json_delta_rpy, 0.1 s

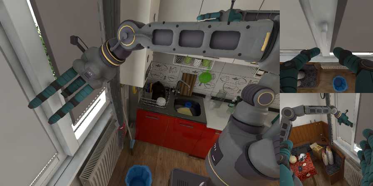R 373 -276 1871, 42 90 -7, 90 -43 -10, 202, tips 0 -119 232, 37 116 235, 0 116 235, -37 116 235. L 967 264 1667, 73 1 -68, 0 -100 -1, 38, tips 0 35 232, 37 -164 207, 0 -31 235, -37 -164 207. Camera 597 659 2013, 17 -78 -60, -96 -26 6

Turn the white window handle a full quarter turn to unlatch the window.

{"left": {"position": {"x": 8.2, "y": 1.8, "z": -11.3}, "rotation": {"roll": 0.1, "pitch": -0.2, "yaw": -0.2}, "grip": 0.14, "middle": {"middle_x": 0.0, "middle_y": 1.6, "middle_z": 0.0}}}
